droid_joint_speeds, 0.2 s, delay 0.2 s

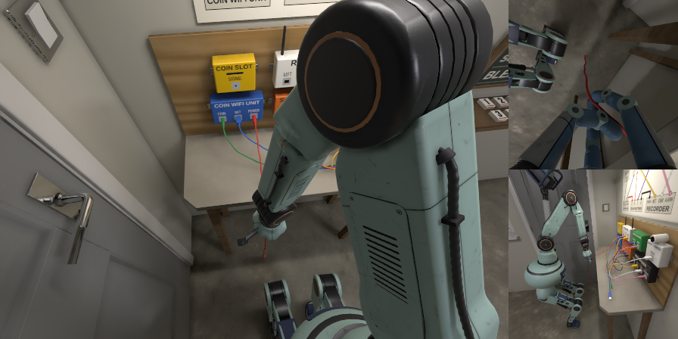R joints -24 25 140 -89 7 113, 268 132 695, 8 0 -100, 100 -1 8, 12, tips 0 28 100, 6 3 145, -6 3 145. Torso joints 159. Base. Head -8 57. Camera 50 201 1396, 54 -7 -84, -13 -99 0

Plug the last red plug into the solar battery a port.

[-0.05, -0.37, 0.09, 1.76, 0.16, -1.73, 0.94, 0.000, 0.000, 0.005, 0.000, 0.000, 0.000, 0.000, 0.000, 0.000, 0.000, 0.000, 0.000, 0.00, 0.00, 0.00]
